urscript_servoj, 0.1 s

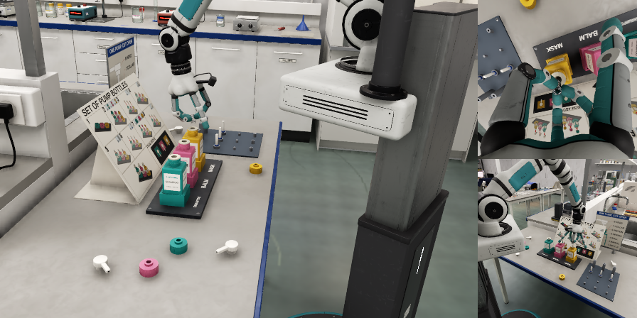R joints -11 47 97 -5 47 -34, 557 83 168, -19 -11 -98, 63 75 -20, 9, tips 0 -12 132, 96 -31 142, 7 10 132, -8 11 132, -98 -32 142. Torso joints 868. Base. Camera -357 1007 633, 56 -71 -42, -77 -63 4
servoj([-0.1973, 0.8242, 1.6967, -0.0908, 0.8266, -0.5996])
rq_move(240)
set_thumb([0.000, -0.012, 0.132])
set_index([0.096, -0.031, 0.142])
set_middle([0.007, 0.010, 0.132])
set_ring([-0.008, 0.011, 0.132])
set_little([-0.098, -0.032, 0.142])
set_torso([0.868])
set_base([0.000, 0.000, 0.0000])

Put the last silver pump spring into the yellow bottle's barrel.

servoj([-0.2021, 0.8454, 1.6805, -0.1000, 0.8286, -0.5872])
rq_move(255)
set_thumb([0.000, -0.007, 0.127])
set_index([0.096, -0.031, 0.143])
set_middle([0.004, 0.006, 0.128])
set_ring([-0.005, 0.006, 0.129])
set_little([-0.099, -0.032, 0.140])
